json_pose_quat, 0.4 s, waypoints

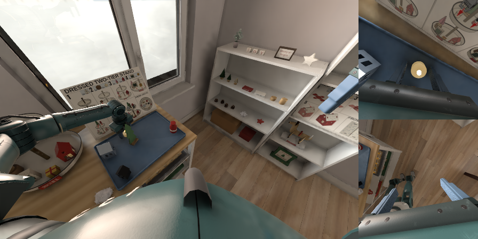R 328 -332 424, 0 0 -100, 0 -100 0, 110. L 506 366 23, 7 15 -99, 91 -41 1, 56. Base. Head 6 46. Camera 110 8 579, 69 7 -72, 11 -99 0
{"right": {"position": [0.328, -0.332, 0.424], "rotation": [0.000, -1.000, 0.000, 0.000], "gripper": 0.110}, "left": {"position": [0.506, 0.366, 0.023], "rotation": [0.043, -0.836, -0.542, -0.073], "gripper": 0.056}, "base": [0.000, 0.000, 0.000], "head": [0.105, 0.800]}

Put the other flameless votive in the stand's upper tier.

{"left": {"position": [0.505, 0.367, 0.022], "gripper": 0.026}, "head": [0.105, 0.797]}
